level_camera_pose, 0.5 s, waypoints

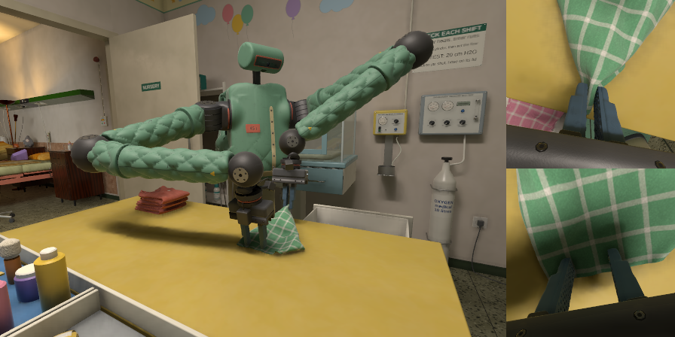R -1 304 654, 10 98 16, 87 0 -50, 39. L 112 257 823, -8 98 -15, -91 0 42, 10. Base. Camera 1143, 0 16 99, 100 2 0
R500576413510598516587500450039 L528564456492598485409500542010 B500500500

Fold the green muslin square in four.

R500577414510598516587500450026 L528564456492598485409500543006
